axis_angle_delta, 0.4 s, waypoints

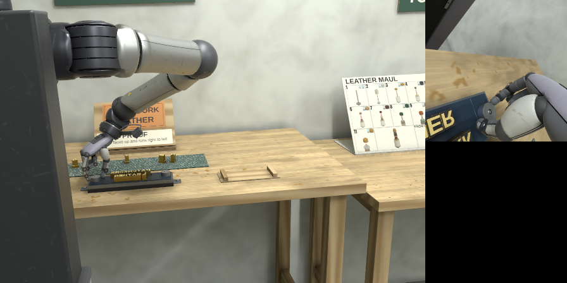R 350 -93 35, -3 5 -100, -47 88 6, 16, tips 13 20 105, 12 60 105, 6 38 53, -9 36 47. Base. Camera -767 -273 435, 95 -12 -28, -14 -99 -3

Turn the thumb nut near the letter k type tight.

position: 0.1 0.0 0.2; rotation: 0.01 0.00 1.00 57.9; gripper: 1.7; thumb: 0.0 -0.1 0.0; index: 0.0 0.0 0.0; middle: 0.0 -0.1 0.6; ring: 0.0 -0.2 0.6
base: 0.0 0.0 0.0
